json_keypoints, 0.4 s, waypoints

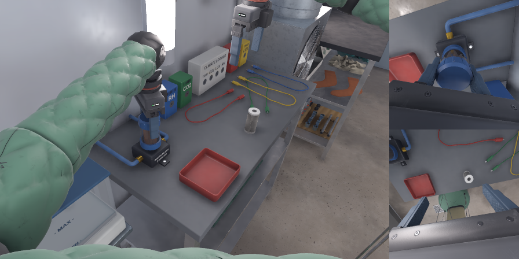R 625 -144 279, 0 0 -100, 0 -100 0, 110. L 755 89 107, 0 0 -100, 89 -46 0, 56. Base. Camera 355 485 562, 42 -65 -64, -81 -58 6
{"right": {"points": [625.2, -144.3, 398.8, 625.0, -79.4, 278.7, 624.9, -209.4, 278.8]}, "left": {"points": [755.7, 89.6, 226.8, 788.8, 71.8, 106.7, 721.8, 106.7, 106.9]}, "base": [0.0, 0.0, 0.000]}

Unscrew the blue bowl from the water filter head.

{"right": {"points": [625.0, -144.4, 398.8, 624.9, -79.6, 278.7, 624.8, -209.6, 278.9]}, "left": {"points": [755.9, 89.6, 231.0, 797.6, 67.8, 110.7, 712.8, 111.9, 111.3]}, "base": [-0.6, 0.1, -0.001]}
